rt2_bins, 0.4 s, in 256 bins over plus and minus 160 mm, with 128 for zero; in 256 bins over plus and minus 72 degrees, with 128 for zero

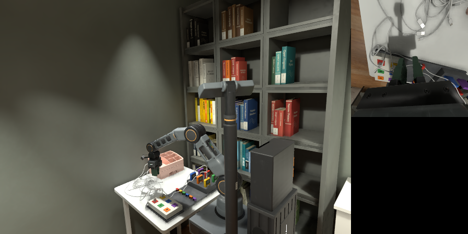R 553 123 156, 1 0 -100, 45 -89 0, 17. Base. Camera -495 832 762, 74 -65 -18, -67 -74 -6

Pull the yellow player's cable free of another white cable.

0 140 139 86 128 129 200 209 128 128 128
